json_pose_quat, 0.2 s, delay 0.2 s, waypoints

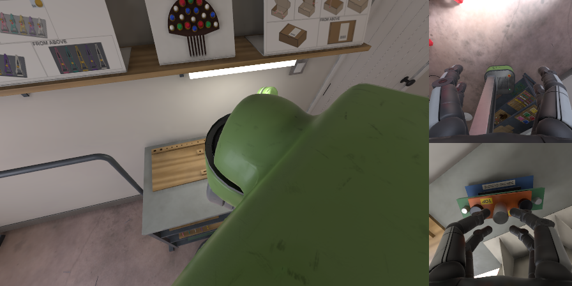R 170 -745 971, 0 -1 -100, -96 -28 0, 33, tips 18 -25 147, 18 24 147, -18 24 146, -18 -24 146. L 47 570 1059, 0 0 -100, 100 -9 0, 126, tips 18 74 147, 18 -74 147, -18 -74 147, -18 74 147. Base. Head -60 52. Camera 68 -67 1666, 31 -54 -78, -87 -50 0
{"right": {"position": [0.170, -0.745, 0.971], "rotation": [0.001, 0.800, -0.600, 0.002], "gripper": 0.033, "thumb": [0.018, -0.025, 0.147], "index": [0.018, 0.024, 0.147], "middle": [-0.018, 0.024, 0.146], "ring": [-0.018, -0.024, 0.146]}, "left": {"position": [0.047, 0.570, 1.059], "rotation": [0.000, 0.739, 0.674, -0.003], "gripper": 0.126, "thumb": [0.018, 0.074, 0.147], "index": [0.018, -0.074, 0.147], "middle": [-0.018, -0.074, 0.147], "ring": [-0.018, 0.074, 0.147]}, "base": [0.000, 0.000, 0.000], "head": [-1.049, 0.901]}

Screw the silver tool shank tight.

{"right": {"position": [0.162, -0.749, 0.971], "rotation": [0.000, 0.931, -0.365, 0.002], "gripper": 0.011, "thumb": [0.018, -0.012, 0.147], "index": [0.018, 0.012, 0.147], "middle": [-0.018, 0.012, 0.146], "ring": [-0.018, -0.012, 0.146]}, "left": {"position": [0.047, 0.569, 1.060], "rotation": [0.002, 0.742, 0.670, 0.000]}, "head": [-1.051, 0.901]}
